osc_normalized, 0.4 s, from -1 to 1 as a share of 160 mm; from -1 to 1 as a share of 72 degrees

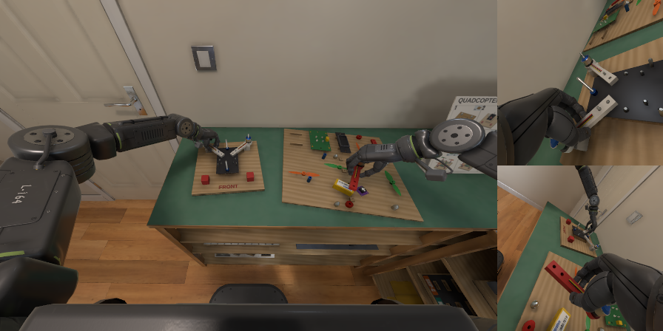R 429 -322 173, 2 3 -100, 49 87 3, 14, tips 13 27 104, 19 54 105, 6 53 104, -8 36 47, -18 35 43. L 658 158 56, 5 1 -100, -76 65 -3, 14, tips 12 -26 104, 19 -53 105, 5 -53 105, -8 -36 47, -18 -35 43. Base. Head 0 50. Camera 131 -1 564, 64 0 -77, 0 -100 0

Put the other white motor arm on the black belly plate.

[0.000, 0.000, 0.000, 0.000, 0.000, 0.000, 1.00, 0.000, 0.000, 0.000, 0.000, 0.000, 0.000, 0.000, 0.000, 0.000, 0.000, 0.000, 0.000, 0.000, 0.000, 0.000, 0.000, 0.000, 0.000, 0.000, 0.000, 0.000, 0.45, -0.009, 0.097, 0.023, 0.003, -0.064, 0.012, 0.006, -0.067, 0.015, 0.000, 0.000, 0.000, 0.000, 0.000, 0.000, 0.000, 0.000, 0.000, 0.000, 0.000]
